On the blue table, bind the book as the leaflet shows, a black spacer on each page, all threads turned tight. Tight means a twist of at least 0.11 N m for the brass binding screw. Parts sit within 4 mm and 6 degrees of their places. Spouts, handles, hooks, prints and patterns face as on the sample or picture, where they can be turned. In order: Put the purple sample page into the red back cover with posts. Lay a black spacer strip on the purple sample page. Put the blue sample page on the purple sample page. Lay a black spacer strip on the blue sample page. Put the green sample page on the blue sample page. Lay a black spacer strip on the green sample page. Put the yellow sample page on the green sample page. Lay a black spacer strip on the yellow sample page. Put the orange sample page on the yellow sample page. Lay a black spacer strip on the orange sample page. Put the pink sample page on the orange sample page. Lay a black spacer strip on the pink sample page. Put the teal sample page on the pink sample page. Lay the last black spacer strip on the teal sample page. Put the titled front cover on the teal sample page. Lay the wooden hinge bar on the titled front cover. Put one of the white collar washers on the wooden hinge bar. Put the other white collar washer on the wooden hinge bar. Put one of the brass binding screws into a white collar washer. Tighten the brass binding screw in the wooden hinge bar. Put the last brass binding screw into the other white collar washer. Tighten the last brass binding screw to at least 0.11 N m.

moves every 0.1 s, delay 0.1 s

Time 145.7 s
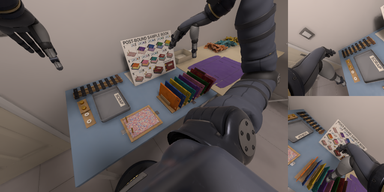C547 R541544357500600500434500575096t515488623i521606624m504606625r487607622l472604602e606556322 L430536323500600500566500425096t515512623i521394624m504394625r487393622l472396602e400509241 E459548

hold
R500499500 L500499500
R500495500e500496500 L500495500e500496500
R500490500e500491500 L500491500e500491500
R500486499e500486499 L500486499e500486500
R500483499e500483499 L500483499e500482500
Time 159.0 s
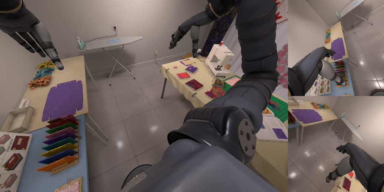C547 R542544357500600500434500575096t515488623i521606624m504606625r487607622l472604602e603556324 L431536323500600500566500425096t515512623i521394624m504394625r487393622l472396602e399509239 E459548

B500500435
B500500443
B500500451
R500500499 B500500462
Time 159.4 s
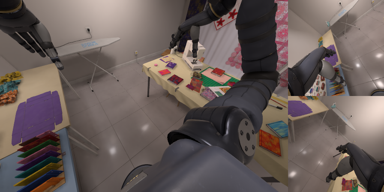C547 R542544357500600500434500575096t515488623i521606624m504606625r487607622l472604602e604556323 L431536323500600500566500425096t515512623i521394624m504394625r487393622l472396602e400509239 E459548

R499500499 L499500499 B500500473
B500500485
R496499500 L496500498 B501500497
B502500508
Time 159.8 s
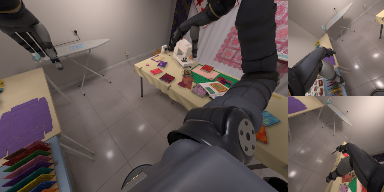C547 R541544357499600500434500575096t515488623i521606624m504606625r487607622l472604602e605556322 L430536323500600500566500425096t515512623i521394624m504394625r487393622l472396602e399509241 E459548

B505500518
B508500527
B512500536
R497501501 L498501501 B514500544
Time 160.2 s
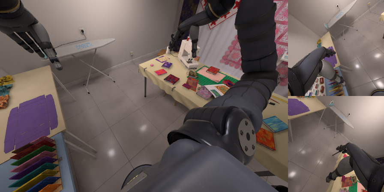C547 R541543357499600500434500575096t515488623i521606624m504606625r487607622l472604602e607556320 L430536323500600500566500425096t515512623i521394624m504394625r487393622l472396602e400509242 E459548

B516501552
R497500500 B518501559
L498500498 B521501564
B523501569
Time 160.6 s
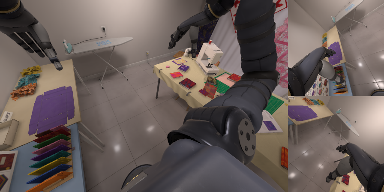C547 R541544357500600500434500575096t515488623i521606624m504606625r487607622l472604602e609555319 L430536323500600500566500425096t515512623i521394624m504394625r487393622l472396602e400509243 E459548

B524502575
L498500500 B524502579
R498499500 B525502580
B526502581
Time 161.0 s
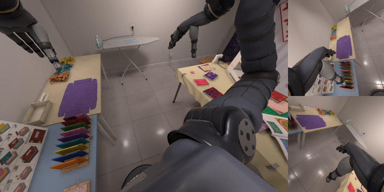C548 R541544357500600500434500575096t515488623i521606624m504606625r487607622l472604602e609555318 L430536322500600500566500425096t515512623i521394624m504394625r487393622l472396602e401509243 E459548

R499499498 B527502582
B526502581
B525502579
B524502577
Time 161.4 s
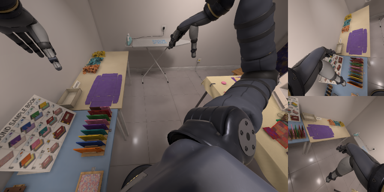C548 R541544358500600500434500575096t515488623i521606624m504606625r487607622l472604602e610555318 L430536322500600500566500425096t515512623i521394624m504394625r487393622l472396602e401509243 E459548

B523502573
B522502567
B520502561
L501500500 B518501554
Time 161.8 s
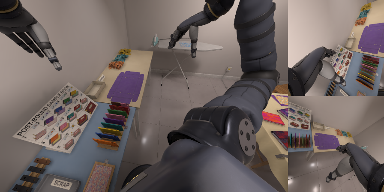C547 R541544358500600500434500575096t515488623i521606624m504606625r487607622l472604602e609555319 L430536322500600500566500425096t515512623i521394624m504394625r487393622l472396602e401509242 E459548

R502500499 B515501547
B513501540
B510501532
B507501523
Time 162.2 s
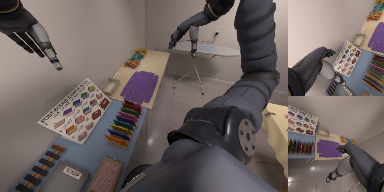C547 R541544357500600500434500575096t515488623i521606624m504606625r487607622l472604602e608555320 L430536323500600500566500425096t515512623i521394624m504394625r487393622l472396602e400509242 E459548

L502499499 B504501513
R503499499 L503499500
hold
hold
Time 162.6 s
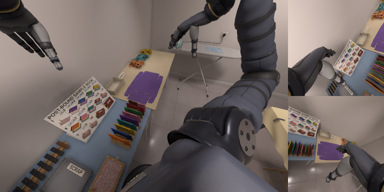C547 R541543357500600500434500575096t515488623i521606624m504606625r487607622l472604602e606555322 L430536323500600500566500425096t515512623i521394624m504394625r487393622l472396602e400509241 E459548

hold
hold
B500500500
E511503
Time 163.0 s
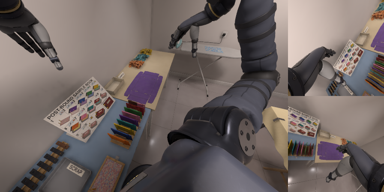C547 R541543357500600500434500575096t515488623i521606624m504606625r487607622l472604602e606555322 L430536323500600500566500425096t515512623i521394624m504394625r487393622l472396602e400509241 E459548

E536510
E570519
E603528
E626535
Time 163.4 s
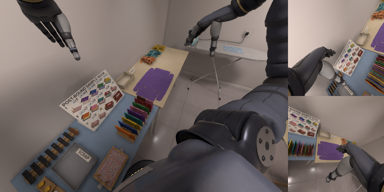C550 R562543349500600500448500586096t515488623i521606624m504606625r487607622l472604602e620555303 L447535335500600500552500415096t515512623i521394624m504394625r487393622l472396602e403508260 E469551

E636537
E631536
E612530
E579522
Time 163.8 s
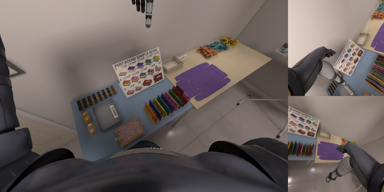C559 R615540300500600500502500600096t515488623i521606624m504606625r487607622l472604602e639552231 L510532350500600500498500400096t515512623i521394624m504394625r487393622l472396602e433505310 E501560

hold
hold
hold
hold
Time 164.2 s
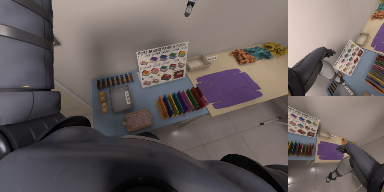C562 R627539276500600500523500597096t515488623i521606624m504606625r487607622l472604602e635551203 L534531346500600500478500403096t515512623i521394624m504394625r487393622l472396602e450504323 E513563

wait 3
Lm500501500
Li498500500m500512501r500507501l500501501
Li496500500m500543488r500533498l502518507
Li495500500m501557464r502561474l505549500
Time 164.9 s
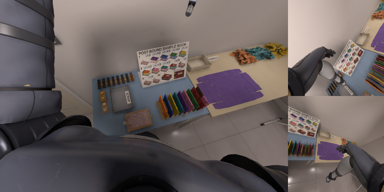C562 R627539276500600500523500597096t515488623i521606624m504606625r487607622l472604602e635551203 L534531346500600500477500403096t515512623i520394624m504403626r488399622l472397603e450504324 E513563

Lm502542455r502553453l507562474
Li498500500m502518467r504528453l505542452
Lr502506474l503514463
Lm500502493r500501492l500498483
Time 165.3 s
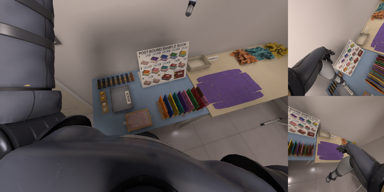C562 R627539276500600500523500597096t515488623i521606624m504606625r487607622l472604602e635551203 L534531346500600500477500403072t515512623i516395624m506456580r490460574l479463570e450504324 E513563

Lm500500496r500500495l500499494
Lm500500497
Ri501500500r500494501l500499500
Ri502500500m501500500r500467498l502482507
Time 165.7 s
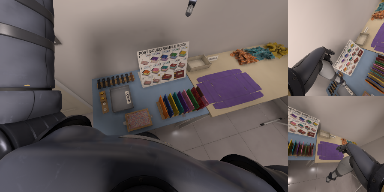C562 R627539276500600500523500597096t515488623i521606624m504606625r487606622l472604602e635551203 L534531346500600500477500403072t515512623i515394624m506457575r490460567l478461560e450504324 E513563

Rm502500500r502439474l505451500
Ri502500500m502500500r502446453l507438474
Rr504472453l505458452
Rl503486463
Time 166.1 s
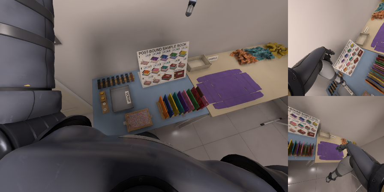C562 R627539276500600500523500597096t515488623i524605624m506606625r490542585l478542590e635551203 L534531346500600500477500403072t515512623i515394624m506457574r490460567l478461560e450504324 E513563

Rr500499492l500502483
Rr500500498l500501496
R502505498t500507501i500490501m500492500r500501496l501500497 L496504503t500493502i500507502
R507514493t500512501i500485501m500488500 L490511510499501500500t500488502i500511502
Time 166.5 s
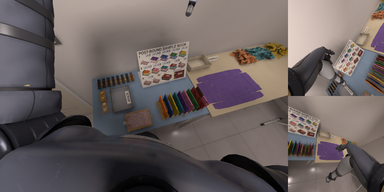C562 R627539276500600500523500597096t515488623i524605625m506606625r490540570l478539562e635551203 L534532346500600500477500403071t515512623i515395624m506457574r490460567l478461560e450504324 E513563

R512527489500502501500t500512501i500487500m500488500 L482521517497505498500t500489501i500512501
R513540488500505504500t500512500i500489500m500488500 L474531522493511496500t500490500i500511500
R512549489500509508500t500513500i500488500m500488500e481534471 L469538524490514495500t500491499i500510499
R509553492501514512500t500512500i500488500m500488500 L468540524491514496500t500490500i500511500
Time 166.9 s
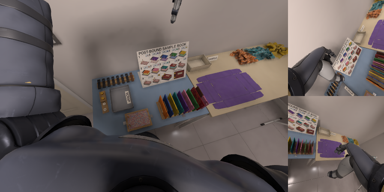C562 R632553272495600500528501596069t515504624i524586625m506589625r490540566l479539560e631559195 L526542354503600493467494406049t515498625i515411626m506457574r490460567l478461560e440513328 E513563

R507555496501516514500t500512500i500488500m500488500 L468541522493513497500t500489500i500512500
R505556498500516512500t500511500i500488500m500488500e478532481 L469541519494512497500t500489500i500512500
R501555501500516510500t500510500i500488500m500488500 L469541518495511497500t500490500i500505500e465530496
R495554507501515509500t500509500i500494500m500488500 L468541517497510498500t500492500i500505500
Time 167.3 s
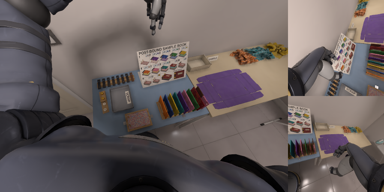C562 R634577270477597504548508587038t515519624i524570626m506574625r490540566l479539560e622573184 L512560362505598481449487415028t515484625i515426625m506457574r490460567l478461560e423529330 E513563

R491553511500515507500t500510500i500494500m500495500e482524492 L466541516497509498500t500496499i500508499m500500499r500499499
R486551515500514505500t500505500m500494500e485523498 L465541516497509499500t500499500i500502500m500499500
R482548519500513504500t500504500 L465540515498508499500t500494499i500506499
R479545522500512503500t500502499i499498499m500498499l500500499 L465540513499508499500t501484497i502514497m500500497r500500497l501499498
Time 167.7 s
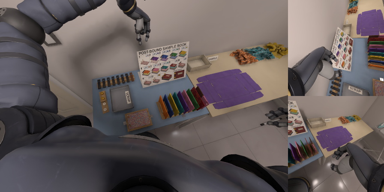C562 R629599276469594510565514575020t515528625i524563626m506564626r490540566l479539560e615583181 L498577369505597476438484424021t515479624i516430625m506456574r490459566l478461560e411541327 E513563

R476541525499512501500t501509498i499495499m500496498r500500498l500501498 L464540512499508499500t499500500i500498500m500500501r500500501l501500500
R472538528499511500500t500501500i500499500m500499500r500500499l500501500 L464540511500508499500t500505501i499493501m500500501
R470533530499510499500t500504499i500498500m500497500r500500499l500500499 L465538510500507499500m500500502l500500501
R470528530498509499500t499498501i500503501m500502501r500500501l500500501 L466536509501507500500
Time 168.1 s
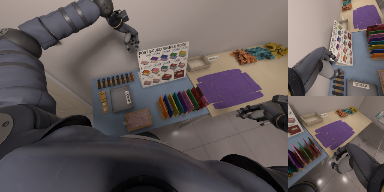C562 R618617287469594514576516563012t516533624i523560625m506561625r490540565l479539559e616585184 L482595374504597475429485432017t515476624i516431625m506456574r490460566l479461560e401551322 E513563

R471524529498509498500 L468533507501506500500
R474521527499508498500i500502500 L471530505501506500500t500501500
R475519524498507497500e504523542 L473528504501505500500e490507491
R473518525498507497500e485547545 L471529504502505500500e491506491
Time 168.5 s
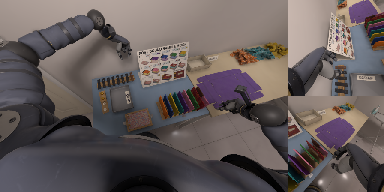C562 R606627299474595515584514553016t515532624i523562625m506562625r490540566l479539560e626584201 L469609376502597476423486438020t515477624i515429625m506456574r490459566l479461560e395557316 E513563

R467518532497507496500e473557555 L467533504502506500500
R462518537496507495500 L462536503502507500500
R460516540496507493500 L460538503503507500500
R460515540496507491500 L459538502504507500500
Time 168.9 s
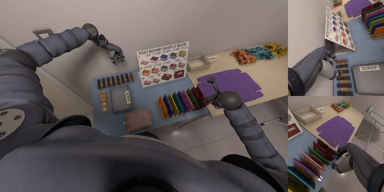C562 R592635313482598513590511543016t515532624i523562625m506563625r490540566l478539560e616605224 L454623378499598479417488445020t515478624i515429625m506456574r490459566l479461560e391561312 E513563

R459515539495507490500 L460537500505507500500
R462514536495506489500 L462533499505507500500
R470510529496505490500e457512542 L470527499504505501500
R479508521496504491500e442521521 L477520499503504501500
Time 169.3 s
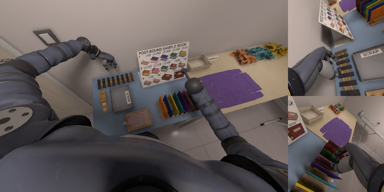C562 R576641329499600507594499533016t515532624i523562625m506563625r490540566l479539560e598615250 L437638378498599485412491453020t515478624i515429625m506456574r490459566l479461560e388566307 E513563

R483510516495504491500e442519513 L480517498503504500500
R484511513495504491500e454509514 L478518497504504500500
R487512512495503491500e469502515 L470525496506505501500
R490513509496503492500e479500512 L463532494508507501500
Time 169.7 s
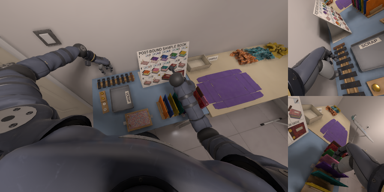C562 R569645336512599499595489528016t515532624i523562625m506563625r490540566l479539560e576621259 L428647378497600491410493458020t515478624i515429625m506456574r490459566l479461560e386569305 E513563

R495508505498502495500e490499506 L459535493510508501500
Re497500501 L459534491512508500500
L460533489513508501500
L462532489513507501500
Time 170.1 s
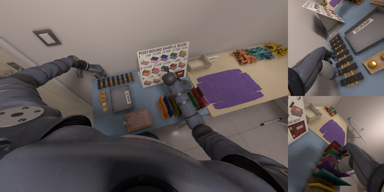C562 R567647338518598496595484526016t515532624i523562625m506563625r490540566l479539560e570621262 L410662375496600507405498467020t515478624i515429625m506456574r490459566l479461560e384574299 E513563

L471527492508504501500
L482521494
L493511498
L498503499
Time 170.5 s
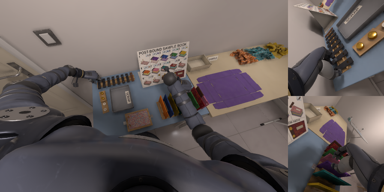C562 R568647338518598496595484526016t515532624i523562625m506563625r490540566l479539560e571621262 L399672372495599516404500472020t515478624i515429625m506456574r490459566l479461560e385581296 E513563

hold
hold
hold
R500501500 L500501500t500499500
R500507500500499500500 L501505500t500497500i500501500r500500499
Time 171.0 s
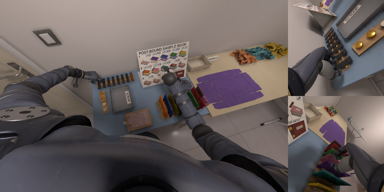C562 R567647338518598496595484526016t515532624i523562625m506563625r490540566l478539560e570621262 L399672372495599516404500472020t515478624i515429625m506456574r490459566l479461560e385581296 E513563

R500513499 L501508500500501500500t500494499i500505499m500500497r500500497l500500498
R500516499 L501510499t500499500i500501500m499500500r500501500l501500500
R500516500 L500510499t500495499i500504499m500500499r500500499l500500499
R500515500 L500511500t499500500i500499500m500500501r500500501l500500501
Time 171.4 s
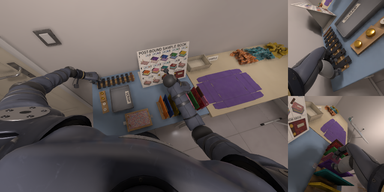C562 R567652338518598496595484527016t515532624i523562625m506563625r490540566l478539560e570622261 L399675372495599516404500473015t515474624i515432625m506456573r490460565l479461559e387584297 E513563

R500513500 L500509500t500496499i500504499m500500499r500500499l500500499
R500508500 L501505500t500503501i500498501m500500501r500500501l500500501
R500503500
L500500500
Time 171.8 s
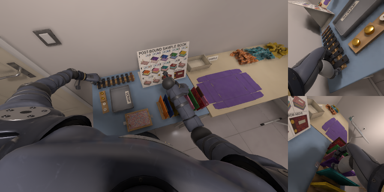C562 R567657338518598496595484527016t515532624i523562625m506563625r490540566l478539560e569623260 L399679372495599516404500473012t515472624i516433625m506457573r490460565l479461559e389586297 E513563

Rt500499500 Li499499500
Rt500504500i500496500m500496500 Li499499500
Rt500505500m500495500
Rt500505500i500495500m500495500
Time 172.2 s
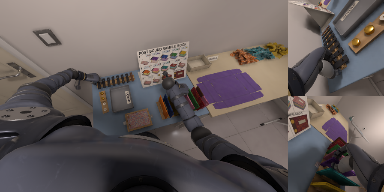C562 R567657338518598496595484527012t515534624i523560625m506561625r490540566l478539560e569623260 L399679372495599516404500473016t515475625i515431625m506457574r490460566l479461560e389586298 E513563

Rt500505500i500495500m500495500
Rt500504500i500495500m500495500
Rt500499500m500495500
Rt501512496i499495498m500495497r500500499l500500499 Li500499501
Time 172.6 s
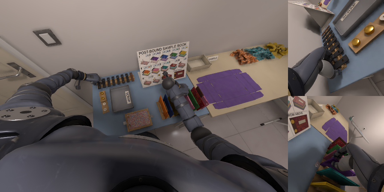C562 R567657338518598496595484527003t515537625i524555626m506555626r490540566l478539560e569623260 L399679372495599516404500473016t515475625i515431625m506457574r490460566l479461560e389586298 E513563

Rt503524489i498490495m499491494r500500497l500500497
Rt504533483i497486493m499487491l501500497
Rt504531484m499486492r500500497
Rt504529486i496485493m499485492r500500497l501501498 Li499499500
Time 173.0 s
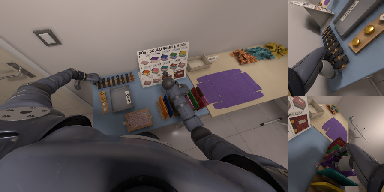C562 R567657338518598496595484527000t515540623i524555625m507555625r490540563l479539557e569623260 L399679372495599516404500473016t515475625i515431626m506457574r490460566l479461560e389586298 E513563

Rl501501498
Rr500500497l500500498
R500500500l500500498
Rr500501497l500500498
Li500499500
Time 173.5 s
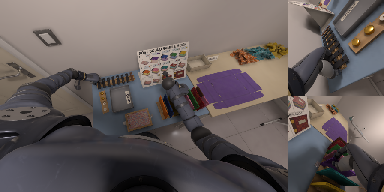C562 R567657338518598496595484527000t515540624i522555625m509555625r490540560l479540554e569623260 L399679372495599516404500473016t515475625i515431626m506457574r490460566l479461560e389586298 E513563

Rr500500498l502498501
Rr500500499
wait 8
Re509496504
Re522490511 Li500498500
Re530485516
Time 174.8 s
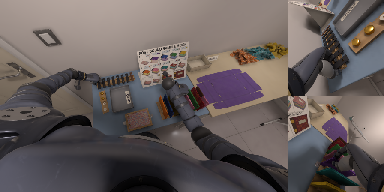C562 R567657338518598496595484527000t515540624i522555625m509555625r490541558l480538554e570622260 L399679372495599516404500473016t515475625i515431625m506456574r490460566l479461560e390586298 E513563

Re530483518 Li500499500
Re527481518
Re525479519
Re523477519
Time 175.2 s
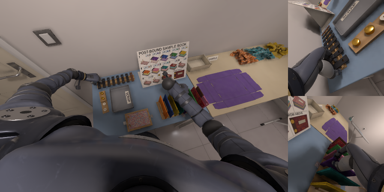C562 R567657338518598496595483527000t515540624i522555625m509555625r490541558l480538554e582615267 L399679372495599516404500473016t515475625i515431625m506456574r490460566l479461560e389586298 E513563

Re520476520
Re517475520
Re515474520
Re513473520
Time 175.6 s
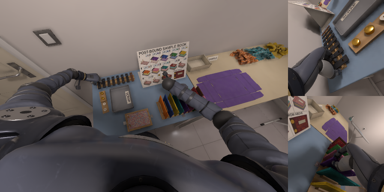C562 R567658338518598496595483527000t515540624i522555625m509555625r490541558l480538554e591605276 L399679372495599516404500473017t515475625i515431625m506456574r490460566l479461560e389586298 E513563

R499499501e510472520
Re507470521
Re505469521
R500500500e502469520
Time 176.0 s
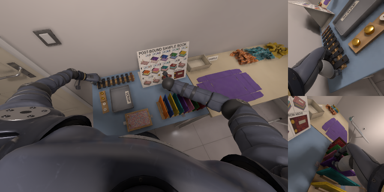C562 R567657338518598496595483527000t515540624i522555625m509555625r490541558l480538554e596590287 L399679372495599516404500473017t515475625i515431625m506456574r490460566l479461560e389586298 E513563

Re499468520
Re496467520
Re493467520
Re490467519
